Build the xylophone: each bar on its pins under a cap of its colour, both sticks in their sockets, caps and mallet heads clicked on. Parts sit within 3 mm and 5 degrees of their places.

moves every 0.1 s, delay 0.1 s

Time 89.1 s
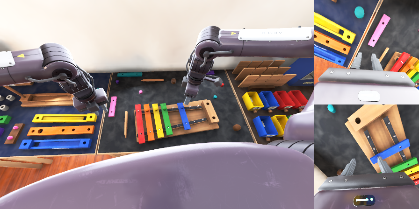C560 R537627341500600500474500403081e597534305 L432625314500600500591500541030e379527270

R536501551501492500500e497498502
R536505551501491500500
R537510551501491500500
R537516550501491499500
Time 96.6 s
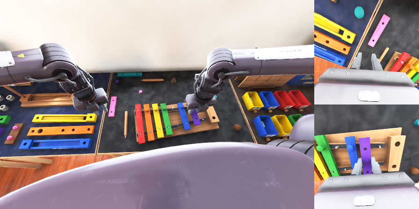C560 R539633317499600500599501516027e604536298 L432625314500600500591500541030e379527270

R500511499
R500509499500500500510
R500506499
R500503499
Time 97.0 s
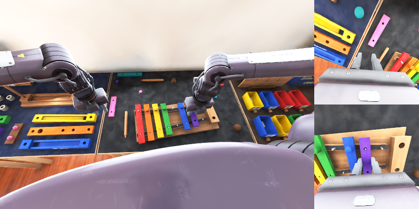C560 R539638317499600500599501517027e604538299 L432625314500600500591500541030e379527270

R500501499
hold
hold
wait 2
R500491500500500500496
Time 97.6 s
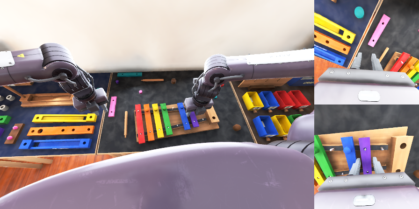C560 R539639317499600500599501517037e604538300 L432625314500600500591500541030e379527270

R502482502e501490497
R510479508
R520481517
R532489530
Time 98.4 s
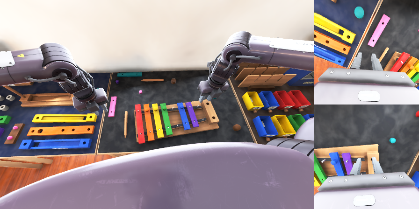C560 R557630335500600499598500517033e610537291 L431625314500600500591500541030e379527270

R546504543
R545508543
R545513542500499499500
R541515539
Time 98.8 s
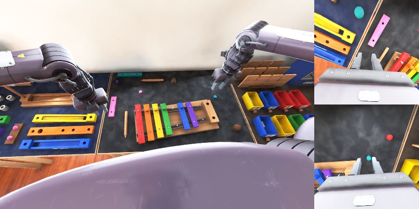C560 R580633357499600500598501518033e607537295 L431625314500600500591500541030e379527270

R535515534
R523511522
R511506510501499500500
R503502503
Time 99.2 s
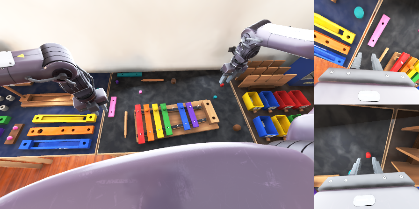C560 R594639369500600499598500519033e602539301 L431625314500600500591500541030e379527270

hold
hold
hold
hold
hold
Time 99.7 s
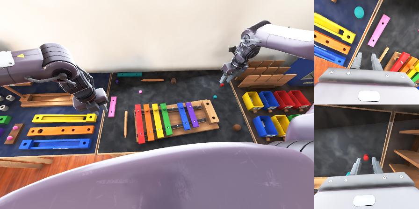C560 R595640370500600500598500520033e601539302 L431625314500600500591500541030e379527270

hold
hold
R499498498
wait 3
R499503498e497507503
R498507497500500499500e499511502
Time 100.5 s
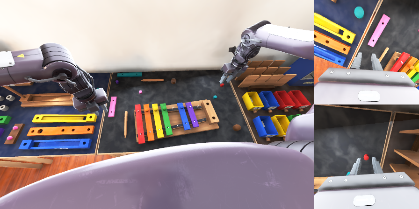C560 R594640370500600500598500520033e601539301 L431625314500600500591500541030e379527270

R498512497e499513503
R499514499500500500467e496511506
R499512499e494506506
R499507499
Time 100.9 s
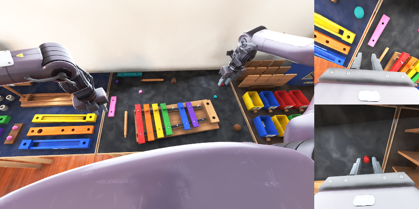C560 R594645369500600500598500520033e601544302 L431625314500600500591500541030e379527270

hold
hold
R499499499
hold
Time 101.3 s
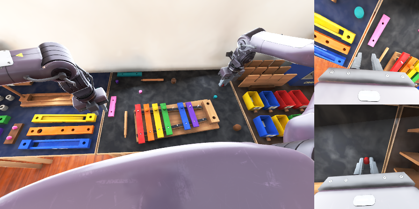C560 R594646369500600500598500520017e601544302 L431625314500600500591500541030e379527270

hold
hold
R495491497
R488481494
R474466488
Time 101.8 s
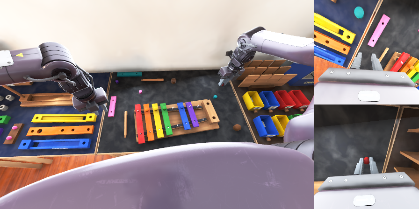C560 R591643368500600500598500520016e602542301 L431625314500600500591500541030e379527270

R460458482500501500500
R448464478
R443478476
R441490476
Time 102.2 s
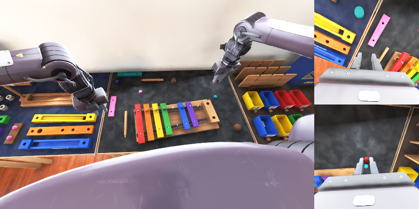C560 R574629362500600500598500519016e605538298 L431625314500600500591500541030e379527270

R440497475e486495514
R441500475e480488518
R441499475e476489520
R441499475500501500500
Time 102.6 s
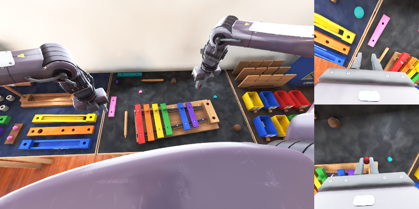C560 R548629351501600500598500519016e600536303 L431625314500600500591500541030e379527270

R441499475
R441500475e463493523
R441500476e458488522
R442499476
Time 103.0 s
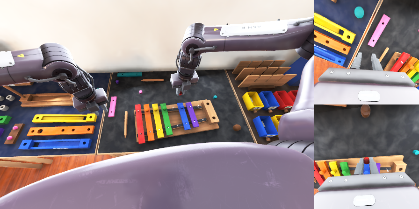C560 R522629340501600500598499518016e587533312 L432625314500600500591500541030e379527270

R442499475
R442499475500501501500e449500515
R442499476e444492510
R443500476e443495506
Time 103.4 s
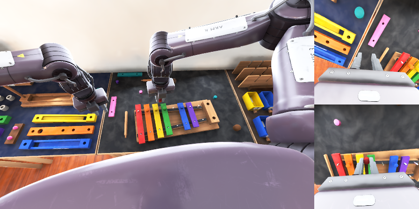C560 R496629330500600500598500517016e566532320 L432625314500600500591500541030e380527270

R446501477
R457503482
R471505487
R485504493
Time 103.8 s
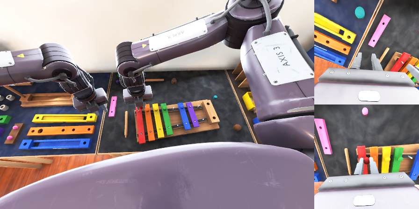C560 R473630321500600500598500517016e541532322 L432625314500600500591500541030e380527270

R496503497
hold
hold
hold
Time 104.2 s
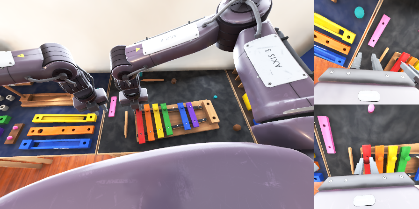C560 R471631320500600500599500517016e539533322 L432625314500600500591500541030e380527270

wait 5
R502500500
R503500500
hold
hold
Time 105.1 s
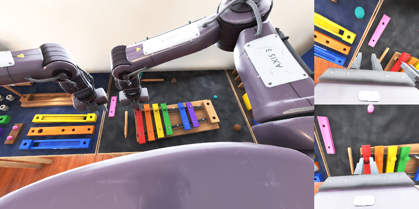C560 R472631321500600500599500517016e540533322 L432625314500600500591500541030e380527270

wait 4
R501502499
R500505498
R500508498
R501508499
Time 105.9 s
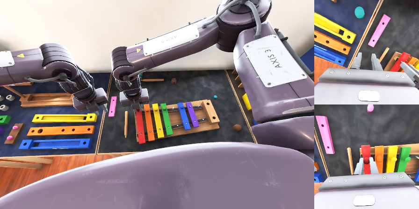C560 R472633320500600500598500517016e539534322 L432625314500600500591500541030e380527270

R501505499
R501502499
hold
hold
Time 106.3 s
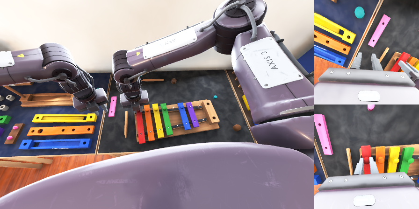C560 R472635320500600500598500517016e539535322 L432625314500600500591500541030e380527270

R501504499
R501507499
R501507499
R501508499500500500513
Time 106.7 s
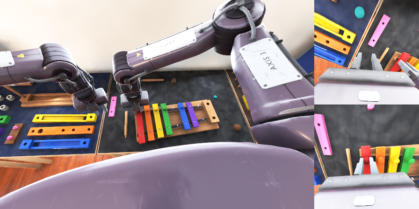C560 R472636321500600500599500517017e539536322 L432625314500600500591500541030e380527271

R501505499
R501501499
hold
hold
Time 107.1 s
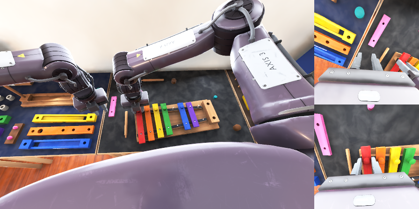C560 R472636320500600500599500517029e539536322 L432625314500600500591500541030e380527270

R501498499
hold
hold
hold
R501491499 L501490499
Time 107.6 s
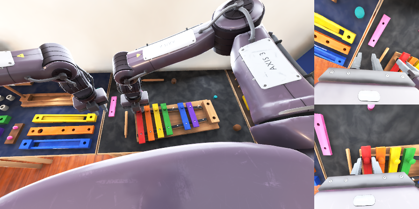C560 R472636320500600500599500517029e539536322 L432625314500600500591500541030e380527270

R501481499 L501480499
R502469499e504479497 L501476499
R505465500e504468494 L501478499
R514475507500501500500e512474495 L501487498
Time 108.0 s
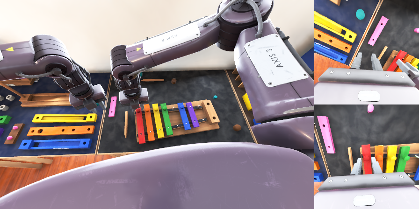C560 R472626320500600500599500517029e541527321 L432617314500600500591500541030e379523268

R526490515 L502495499
R540498523499502500500 L502499500
R551499530
R555499531500502500500
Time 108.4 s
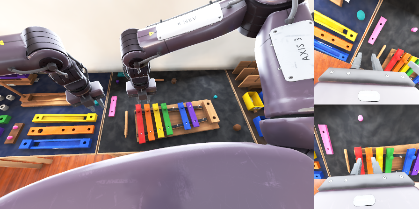C560 R483622327500600500599500515029e551524320 L432615314500600500591500541030e380523268

R556499531500503500500
R556500531500503500500
R555500532
R551500530501502500500
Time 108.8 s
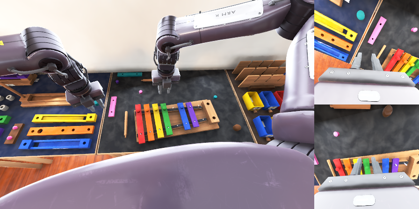C560 R507622341500600499599500511029e571524317 L432615314500600500591500541030e379523267

R544499525501503499500
R530499516
R515499508
R505499503500500500500
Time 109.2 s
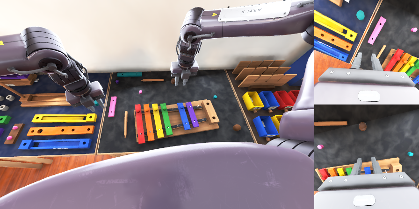C560 R525622352500600500600500509029e582525312 L432615314500600500591500541030e379523267

R501499500
hold
hold
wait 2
R499500498 L501500499
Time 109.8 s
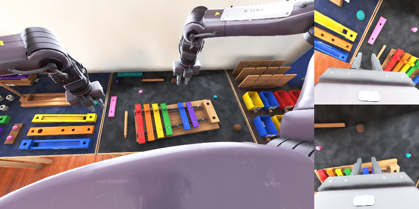C560 R527622353500600500600500509029e583525312 L432615314500600500591500541030e379523267

hold
R499499499
hold
hold
B500499499
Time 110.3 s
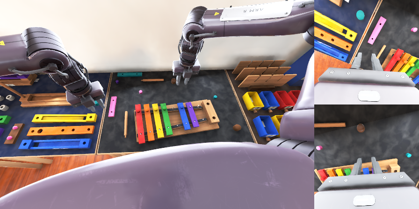C560 R527622353500600500600500509029e583525312 L432615314500600500591500541030e379523268

B499492494
L501499499 B497478485
B495463476
B494453469
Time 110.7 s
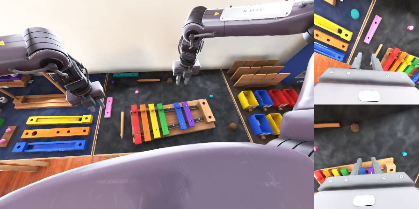C560 R528621353501600500600499509029e583525313 L433616314501600500591499541030e380523267

B493449466
B493451468
B494459473
R495498497 L495500498 B496471480
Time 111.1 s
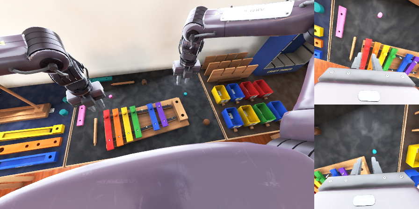C561 R526622353499600500600501509029e581525312 L431615313499600500591501541030e377523267

B498487490
hold
hold
hold
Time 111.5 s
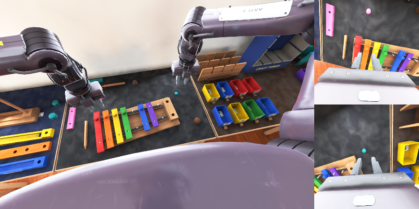C560 R526622353500600500600500509029e582525313 L431615314500600500591500541030e379523267

hold
hold
hold
hold
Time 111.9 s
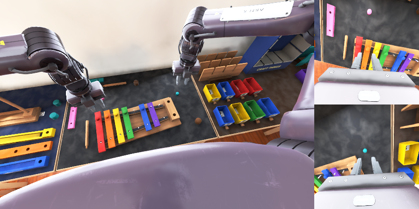C560 R526622353500600500600500509029e582525312 L432615314500600500591500541030e379523268

hold
L499502499500500500513
L497505499
L487513499500502500500
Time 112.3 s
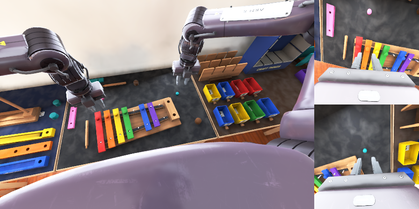C560 R527622353500600500600500509029e583525312 L431616314500600500591500541030e379523268

L474520500500504500500
L457524501500506500500
L445525501500507500500
L439526501501508500500e485512476
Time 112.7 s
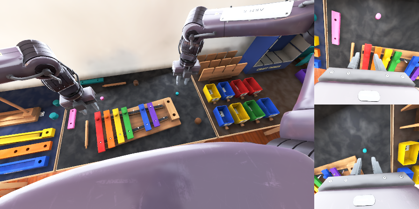C560 R527622353500600500600500509029e583525312 L417625314500600499594500534043e375528263

L438525502501508500500e487515478
L444524501500507500500e491517485
L452524500500507500500e494517490
L468516501e497513496
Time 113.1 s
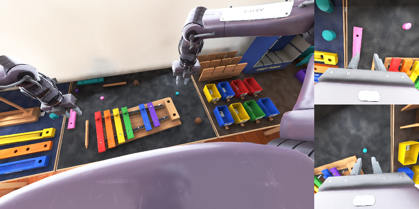C560 R527622353500600500600500509029e583525312 L392637316501600499597500524043e369535253

L484508500501502501500e498509498
L495503500
hold
L501499500500500500500
